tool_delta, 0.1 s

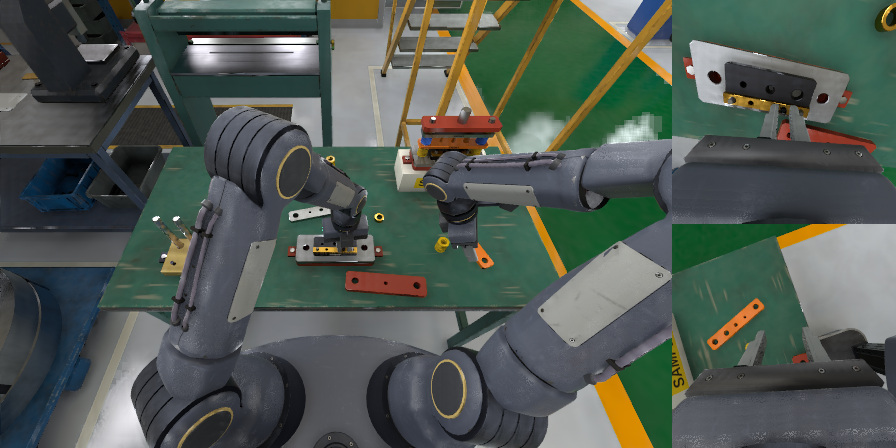R 309 560 317, 49 86 -13, -26 0 -97, 52. L 22 694 387, 0 100 0, 99 0 11, 15. Base. Head 0 56. Camera 764, 0 83 56, 100 0 0

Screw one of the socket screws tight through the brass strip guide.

R500500500 L500500500500500444500 B500500500
